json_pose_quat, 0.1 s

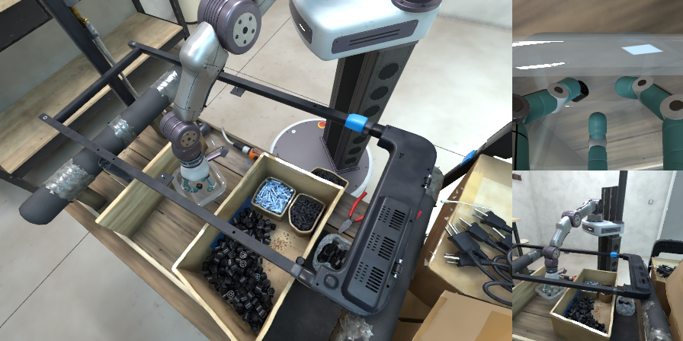R 481 264 37, 11 6 -99, 13 99 8, 31, tips 0 -22 122, 19 11 123, -18 11 122. Camera 318 612 659, 0 -50 -87, -97 19 -11
{"arm": {"position": [0.481, 0.264, 0.037], "rotation": [0.051, 0.069, 0.996, 0.036], "gripper": 0.031, "thumb": [0.000, -0.022, 0.122], "index": [0.019, 0.011, 0.123], "middle": [-0.018, 0.011, 0.122]}}

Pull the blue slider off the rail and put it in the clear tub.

{"arm": {"gripper": 0.028, "thumb": [0.000, -0.021, 0.123], "index": [0.018, 0.011, 0.123], "middle": [-0.019, 0.011, 0.123]}}
